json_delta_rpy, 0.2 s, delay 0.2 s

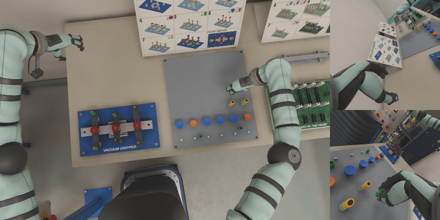R 505 -432 75, 0 -1 -100, -1 100 -1, 5, tips 12 30 104, 20 50 106, 5 46 104. L 662 121 296, 0 0 -100, -49 87 0, 50, tips 13 -8 105, 20 -71 106, 5 -71 106. Base. Camera 308 -125 1042, 17 -2 -99, -15 -99 0

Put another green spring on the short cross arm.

{"right": {"position": {"x": -10.6, "y": 44.6, "z": 4.8}, "rotation": {"roll": 0.0, "pitch": 0.0, "yaw": 4.0}, "grip": 0.00}}
